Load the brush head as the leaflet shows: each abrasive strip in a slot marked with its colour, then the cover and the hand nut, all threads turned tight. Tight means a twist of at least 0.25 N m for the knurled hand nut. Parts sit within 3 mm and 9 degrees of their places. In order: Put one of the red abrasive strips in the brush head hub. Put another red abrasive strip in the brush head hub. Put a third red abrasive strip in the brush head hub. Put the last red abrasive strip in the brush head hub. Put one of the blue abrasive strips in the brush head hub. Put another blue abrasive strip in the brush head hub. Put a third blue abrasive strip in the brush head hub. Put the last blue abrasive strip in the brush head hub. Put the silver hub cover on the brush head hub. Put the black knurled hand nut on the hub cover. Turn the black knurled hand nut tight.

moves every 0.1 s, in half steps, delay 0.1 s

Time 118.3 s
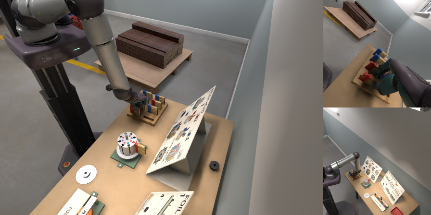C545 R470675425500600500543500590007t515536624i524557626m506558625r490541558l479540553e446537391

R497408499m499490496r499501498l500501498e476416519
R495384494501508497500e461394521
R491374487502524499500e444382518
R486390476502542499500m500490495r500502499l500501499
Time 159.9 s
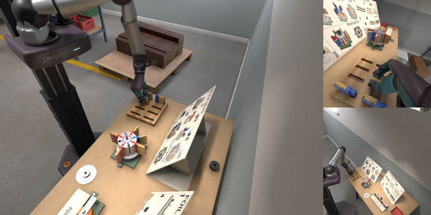C545 R480676446534593484457500410007t515536624i524558625m506557625r490540561l479540555e458546457

R497446499r500500497l500500498e490454498
R498412501e481422494
R496386495500494500500
R490372485500484500500r500501498l500501498
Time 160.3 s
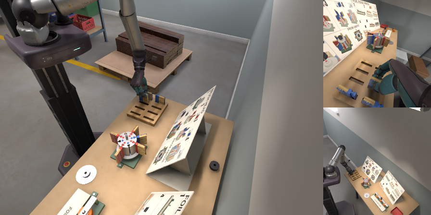C545 R480664446534593485458501409007t515536624i524558626m506557625r491540558l479540553e456535456

R486382467500468500500
R482408449498450501500
R478438437497436499500t502521492r499501499l500501499
R476464432497430499500
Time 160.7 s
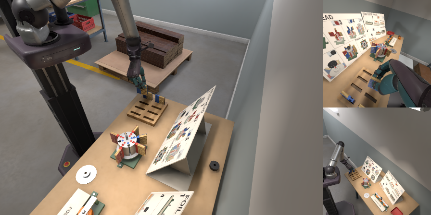C545 R478649441537593491476500403007t515536624i524558626m506557625r491541557l479541551e450520453

R472480429498428501500
R472488429498428501500r500502500
R472494429498428501500
R473496431500426500500
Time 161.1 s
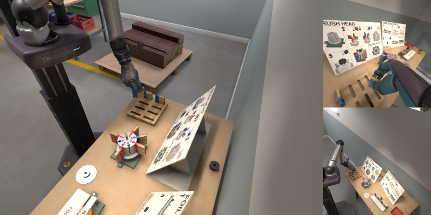C545 R475645428537593507522499402007t515536624i524558626m506557625r490542556l478542551e446511448

R473496431500426500500
R474496433502426499500
R476496434502426499500
R476496434502426499500
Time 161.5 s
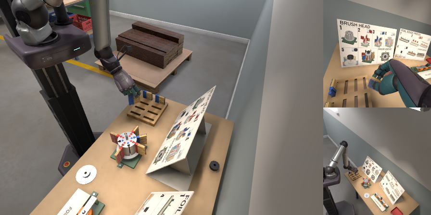C545 R471645417530593522560499420007t515536624i524558626m506557625r490543556l478542551e446512429

R476496434502426499500
R477494431501426497500
R478494428501426497500
R478494428499426498500
